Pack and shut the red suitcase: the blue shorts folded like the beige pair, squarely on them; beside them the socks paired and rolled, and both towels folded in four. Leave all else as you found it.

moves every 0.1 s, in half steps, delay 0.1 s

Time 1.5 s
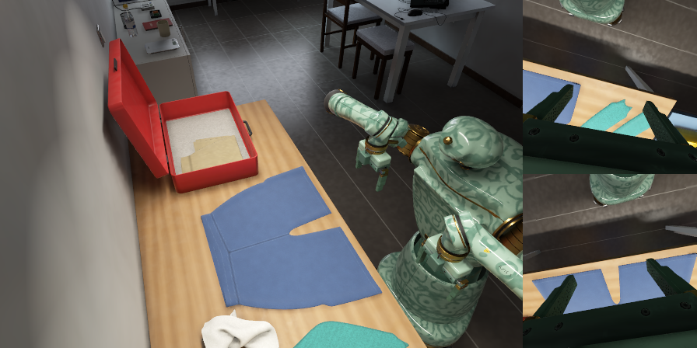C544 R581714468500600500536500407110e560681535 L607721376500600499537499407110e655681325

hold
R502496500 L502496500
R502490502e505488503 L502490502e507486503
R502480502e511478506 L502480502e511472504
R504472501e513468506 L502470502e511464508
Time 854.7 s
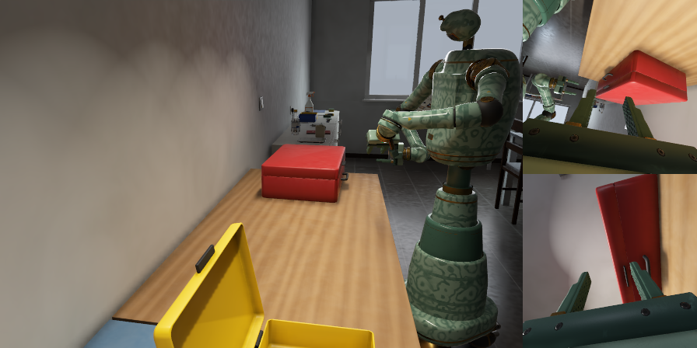C515 R647619780403502525502600500063e694569819 L610588645498564577400500498043e679542581

hold
hold
hold
hold
hold
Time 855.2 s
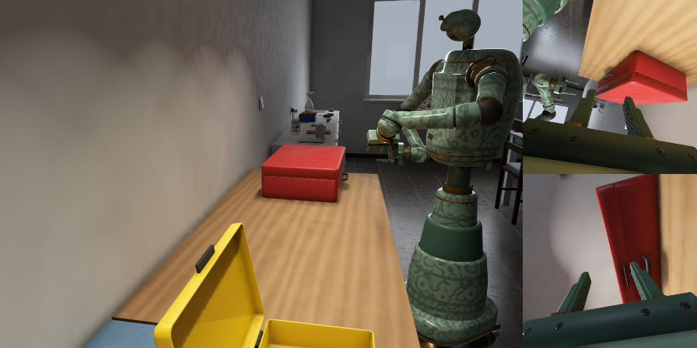C515 R647619780403502525502600500063e694569819 L610588645498564577400500498043e679542581

done
